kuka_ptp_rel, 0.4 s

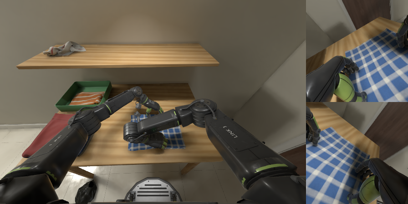R joints 74 -2 -108 94 -107 113 9, 347 -17 24, 8 -1 -100, 7 -100 2, 60, tips 15 9 124, 21 84 125, 4 85 125, -13 85 122, -28 87 109. L joints 63 12 -72 53 100 -66 -55, 522 -10 24, -18 -4 -98, -7 100 -3, 61, tips 15 -9 124, 21 -84 125, 4 -85 125, -13 -85 122, -28 -87 109. Torso joints 395. Base. Head 0 46. Camera 104 0 605, 69 0 -72, 0 -100 0

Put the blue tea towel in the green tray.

R: PTP_REL {A1 -0.24, A2 0.49, A3 -0.43, A4 0.08, A5 -0.49, A6 -0.48, A7 -0.19}
R: GRIP(59.8)
L: PTP_REL {A1 -0.47, A2 -0.27, A3 0.02, A4 -0.48, A5 -0.17, A6 0.31, A7 -0.46}
L: GRIP(61.2)
